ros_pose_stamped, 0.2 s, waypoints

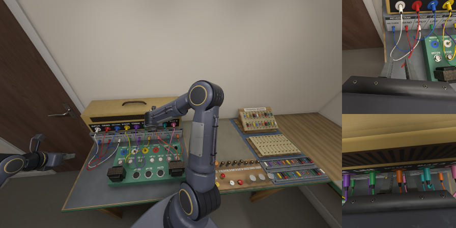R 527 -319 169, 45 -31 -84, -57 -82 0, 28. L 595 152 224, 42 -41 -81, -70 -72 0, 28. Base. Head -40 41. Camera 38 -54 760, 58 -49 -66, -64 -77 0
right_pose: {position: {x: 0.5270, y: -0.3188, z: 0.1686}, orientation: {x: 0.915, y: -0.286, z: 0.271, w: 0.084}}
right_gripper: {position: 0.0276}
left_pose: {position: {x: 0.5949, y: 0.1518, z: 0.2239}, orientation: {x: 0.881, y: -0.358, z: 0.287, w: 0.116}}
left_gripper: {position: 0.0277}
base: {forward: 0.0000, left: 0.0000, turn_left: 0.000}
head: {pan: -0.698, tilt: 0.715}

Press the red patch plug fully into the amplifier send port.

right_pose: {position: {x: 0.5271, y: -0.3191, z: 0.1686}, orientation: {x: 0.915, y: -0.287, z: 0.271, w: 0.084}}
left_pose: {position: {x: 0.5924, y: 0.1570, z: 0.2245}, orientation: {x: 0.880, y: -0.360, z: 0.286, w: 0.117}}
